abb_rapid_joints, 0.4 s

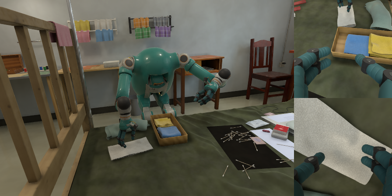R joints 74 29 12 79 17 -115 50, 618 -322 65, 0 0 -100, 67 -74 0, 64, tips 0 -41 145, 12 40 146, -12 40 146. L joints 68 52 -5 101 94 -82 40, 577 136 233, 10 -79 -61, -99 -7 -8, 42, tips 0 30 146, 12 -29 147, -12 -29 147. Torso joints 171. Base. Camera 1448 -365 597, -93 19 -32, 22 97 -6
T_ROB_R: MoveAbsJ [73.7,28.6,12.0,79.2,17.0,-115.4,49.8], vmax, fine, tool0;
T_ROB_R: g_MoveTo 64.2;
T_ROB_R: Set_thumb [0.0,-41.0,145.2];
T_ROB_R: Set_index [11.5,40.4,146.4];
T_ROB_R: Set_middle [-11.5,40.1,146.3];
T_ROB_L: MoveAbsJ [67.9,52.3,-4.6,100.9,94.3,-82.0,39.6], vmax, fine, tool0;
T_ROB_L: g_MoveTo 42.1;
T_ROB_L: Set_thumb [0.0,30.2,145.5];
T_ROB_L: Set_index [11.5,-29.3,146.6];
T_ROB_L: Set_middle [-11.5,-28.7,146.8];
Set_torso [170.6];
Set_base [0.0,0.0,0.0];

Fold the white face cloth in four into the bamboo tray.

T_ROB_R: MoveAbsJ [72.6,25.4,11.2,81.2,14.3,-115.4,67.4], vmax, fine, tool0;
T_ROB_R: g_MoveTo 64.5;
T_ROB_R: Set_thumb [0.0,-41.3,145.2];
T_ROB_R: Set_middle [-11.5,40.0,146.4];
T_ROB_L: g_MoveTo 42.3;
T_ROB_L: Set_thumb [0.0,30.7,145.8];
T_ROB_L: Set_index [11.5,-29.6,146.8];
T_ROB_L: Set_middle [-11.5,-29.0,146.9];
